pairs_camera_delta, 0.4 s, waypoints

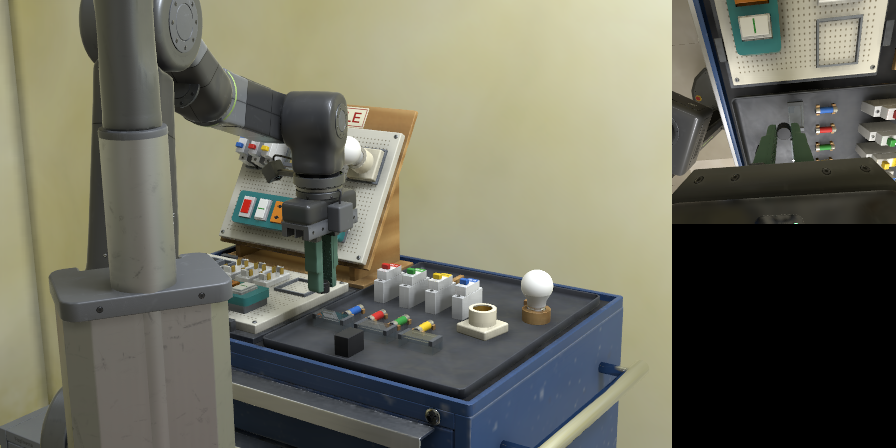R -19 78 1493, 3 97 26, 59 -22 77, 19. Base. Camera 547, -2 -96 -26

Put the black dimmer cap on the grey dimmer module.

position x=-126 y=-31 z=+67 rotation rx=+0.2 ry=-0.1 rz=+0.3 grip=-19 | base forward=+0 left=+0 turn_left=+0.0
